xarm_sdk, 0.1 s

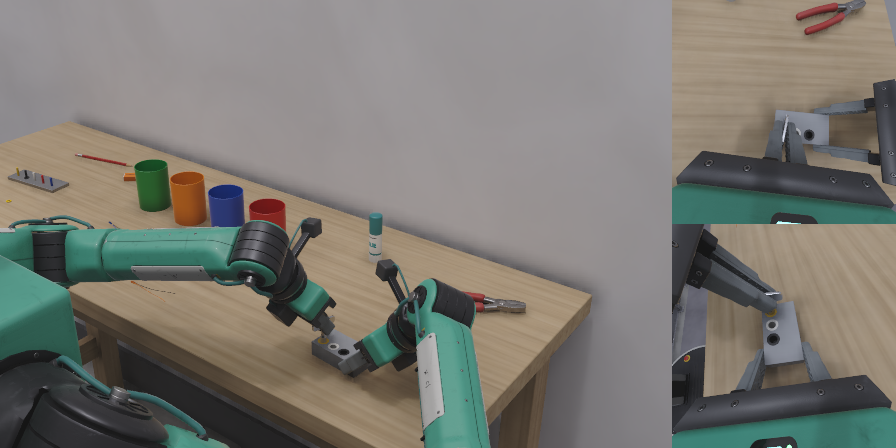R 658 -96 20, 6 69 -72, 100 -9 0, 49. L 653 -28 57, 56 -8 -83, -16 -99 -1, 6. Camera -191 -708 788, 70 54 -46, 61 -79 -1
right.set_servo_cartesian([658.1, -95.6, 20.2, -179.7, -44.1, 84.4])
right.set_gripper_position(382)
left.set_servo_cartesian([653.4, -27.9, 57.1, -179.3, -34.1, -9.8])
left.set_gripper_position(44)

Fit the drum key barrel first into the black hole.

right.set_servo_cartesian([658.1, -95.4, 20.2, -179.7, -44.1, 84.3])
right.set_gripper_position(306)
left.set_servo_cartesian([652.6, -27.8, 71.0, -179.4, -34.2, -9.8])
left.set_gripper_position(1)
